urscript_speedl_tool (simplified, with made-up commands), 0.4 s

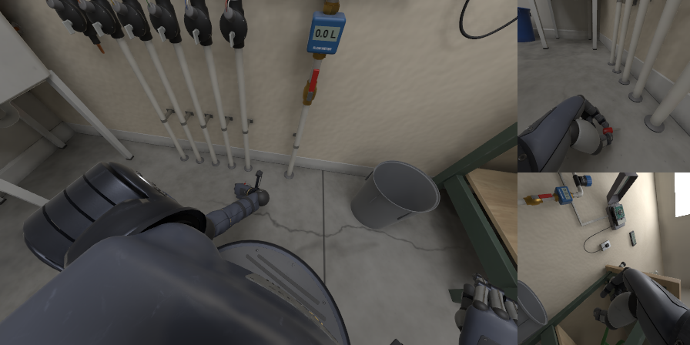R 448 432 17, 65 32 69, -5 -88 46, 11, tips 15 28 125, 16 64 125, 6 44 75, -10 40 66, -21 39 60. L -79 820 489, 7 77 64, 99 0 -11, 2, tips 15 -34 124, 16 -57 126, 7 -44 66, -10 -41 59, -22 -41 53. Base. Head 36 55. Camera 868, 0 82 57, 100 0 0

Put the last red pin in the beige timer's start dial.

right: speedl(in_tool([0.000, 0.000, 0.000, 0.00, 0.00, 0.00]), a=5)
right: rq_move(227)
right: set_thumb([0.000, 0.000, 0.000])
right: set_index([0.000, 0.000, 0.000])
right: set_middle([0.000, 0.000, 0.000])
right: set_ring([0.000, 0.000, 0.000])
right: set_little([0.000, 0.000, 0.000])
left: speedl(in_tool([0.048, 0.000, -0.058, 0.00, 0.00, 0.00]), a=5)
left: rq_move(255)
left: set_thumb([0.001, -0.006, -0.002])
left: set_index([0.000, 0.006, -0.002])
left: set_middle([0.000, 0.000, 0.000])
left: set_ring([0.000, 0.000, 0.000])
left: set_little([0.000, 0.000, 0.000])
set_base([0.000, 0.000, 0.000])
set_head([0.00, 0.00])
